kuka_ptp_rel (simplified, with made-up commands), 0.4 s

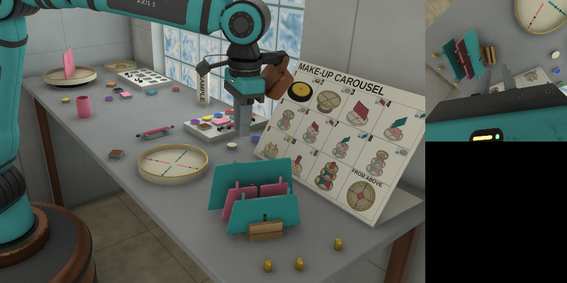R joints 75 15 84 0 81 -35, 258 -724 173, 0 1 -100, 64 77 1, 25. Base. Camera -443 -1094 516, 76 48 -43, 54 -84 0

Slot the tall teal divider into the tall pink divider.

PTP_REL {A1 1.77, A2 3.83, A3 -4.32, A4 0.13, A5 0.70, A6 2.23}
